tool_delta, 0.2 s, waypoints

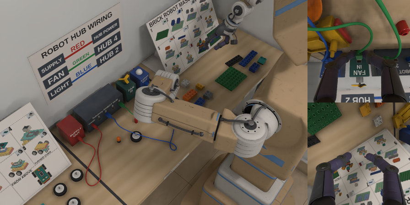R 255 990 1093, -36 93 9, -90 -33 -29, 31, tips 0 -24 146, 0 23 146. L -60 1111 888, -47 77 43, -67 0 -74, 8, tips 0 13 145, 0 -12 146. Base. Camera 1152, 0 78 62, 100 1 0

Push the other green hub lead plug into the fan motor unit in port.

R500500501499500500499t500499500i500500500 L492500505500500500492t500477488i500534479 B500500500
